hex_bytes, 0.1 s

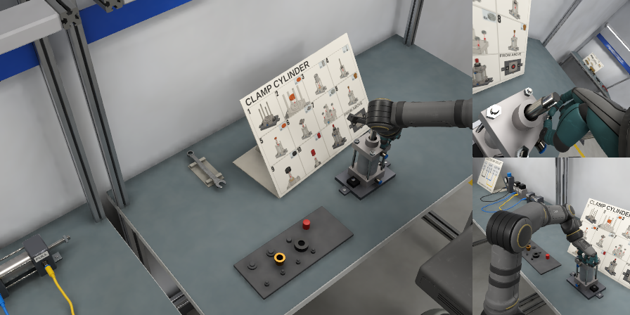R 366 1082 1062, 0 100 1, 68 0 74, 3, tips 14 28 91, 16 49 93, 6 38 52. Base. Camera 1220, -2 72 69, 100 3 0

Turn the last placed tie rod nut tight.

800800800800800800F088037F17FF7FA80C801800800800800800800
